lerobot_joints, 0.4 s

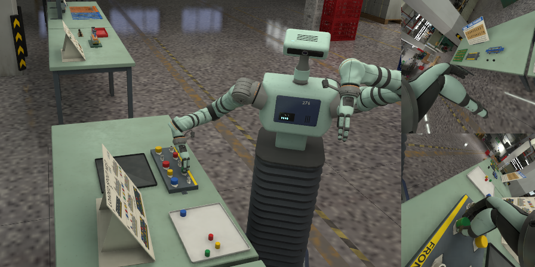R joints -36 32 39 119 105 -88 -27, 193 -471 50, 0 0 -100, 87 50 0, 19, tips 14 21 105, 18 53 105, 3 53 105. L joints 119 58 -77 91 121 -103 91, 523 120 484, 0 0 -100, -100 0 0, 81, tips 13 10 103, 18 -89 104, 3 -90 105. Torso joints 298. Base. Camera 1806 -103 1056, -88 -16 -44, -20 98 4
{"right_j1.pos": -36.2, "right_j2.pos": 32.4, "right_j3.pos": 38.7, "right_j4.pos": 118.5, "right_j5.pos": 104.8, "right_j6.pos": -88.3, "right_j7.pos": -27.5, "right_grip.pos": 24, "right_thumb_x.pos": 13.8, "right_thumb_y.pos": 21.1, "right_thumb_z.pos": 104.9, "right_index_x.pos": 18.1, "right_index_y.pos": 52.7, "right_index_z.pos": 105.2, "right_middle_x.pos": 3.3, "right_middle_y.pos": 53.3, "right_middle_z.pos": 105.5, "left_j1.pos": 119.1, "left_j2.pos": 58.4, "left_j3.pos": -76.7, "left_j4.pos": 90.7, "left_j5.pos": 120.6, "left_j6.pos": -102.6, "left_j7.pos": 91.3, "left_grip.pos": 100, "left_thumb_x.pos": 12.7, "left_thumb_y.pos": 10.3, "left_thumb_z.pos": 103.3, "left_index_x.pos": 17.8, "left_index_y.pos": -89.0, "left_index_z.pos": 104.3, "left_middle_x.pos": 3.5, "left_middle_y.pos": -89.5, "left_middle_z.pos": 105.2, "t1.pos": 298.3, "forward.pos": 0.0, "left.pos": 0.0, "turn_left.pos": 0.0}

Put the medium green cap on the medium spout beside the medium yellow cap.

{"right_j1.pos": -36.0, "right_j2.pos": 32.2, "right_j3.pos": 38.5, "right_j4.pos": 118.1, "right_j5.pos": 104.5, "right_j6.pos": -88.2, "right_j7.pos": -27.9, "right_grip.pos": 5, "right_thumb_x.pos": 14.7, "right_thumb_y.pos": 29.1, "right_thumb_z.pos": 103.5, "right_index_x.pos": 17.7, "right_index_y.pos": 47.3, "right_index_z.pos": 103.7, "right_middle_x.pos": 3.5, "right_middle_y.pos": 49.9, "right_middle_z.pos": 104.6, "left_j1.pos": 119.1, "left_j2.pos": 58.4, "left_j3.pos": -76.7, "left_j4.pos": 90.7, "left_j5.pos": 120.6, "left_j6.pos": -102.6, "left_j7.pos": 91.3, "left_grip.pos": 100, "left_thumb_x.pos": 12.7, "left_thumb_y.pos": 10.3, "left_thumb_z.pos": 103.3, "left_index_x.pos": 17.8, "left_index_y.pos": -89.0, "left_index_z.pos": 104.3, "left_middle_x.pos": 3.5, "left_middle_y.pos": -89.5, "left_middle_z.pos": 105.2, "t1.pos": 298.3, "forward.pos": 0.1, "left.pos": 0.1, "turn_left.pos": 0.0}
